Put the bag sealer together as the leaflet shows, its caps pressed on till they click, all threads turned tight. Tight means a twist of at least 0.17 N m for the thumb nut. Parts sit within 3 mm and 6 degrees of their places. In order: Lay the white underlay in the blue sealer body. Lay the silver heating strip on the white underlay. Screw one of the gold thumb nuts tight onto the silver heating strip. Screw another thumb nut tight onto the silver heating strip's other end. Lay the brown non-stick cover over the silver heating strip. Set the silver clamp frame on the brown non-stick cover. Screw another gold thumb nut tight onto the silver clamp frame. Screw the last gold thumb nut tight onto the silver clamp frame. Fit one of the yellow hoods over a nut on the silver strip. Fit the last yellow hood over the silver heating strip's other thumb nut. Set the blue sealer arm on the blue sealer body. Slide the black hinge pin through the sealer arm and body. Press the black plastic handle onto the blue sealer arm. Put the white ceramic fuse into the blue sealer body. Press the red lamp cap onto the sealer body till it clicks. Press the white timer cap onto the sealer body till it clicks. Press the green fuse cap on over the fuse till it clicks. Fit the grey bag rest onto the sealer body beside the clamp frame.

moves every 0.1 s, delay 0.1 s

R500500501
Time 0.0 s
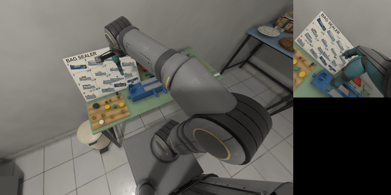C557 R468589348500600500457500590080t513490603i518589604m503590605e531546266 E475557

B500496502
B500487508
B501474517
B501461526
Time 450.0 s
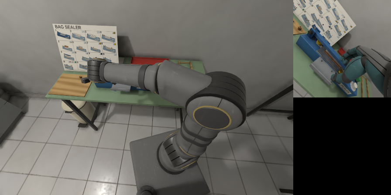C555 R461602350501599517499483599044t513511604i518568605m503567605e531546279 E485555

hold
hold
hold
hold
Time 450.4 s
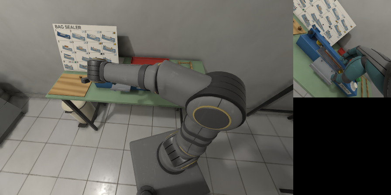C555 R461602350501599517499483599044t513511604i518568605m503567605e531546279 E485555

hold
hold
hold
hold
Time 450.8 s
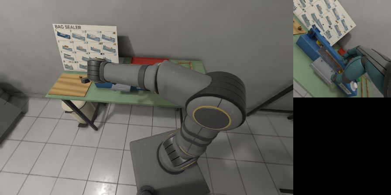C555 R461602350501599517499483599044t513511604i518568605m503567605e531546279 E485555

done
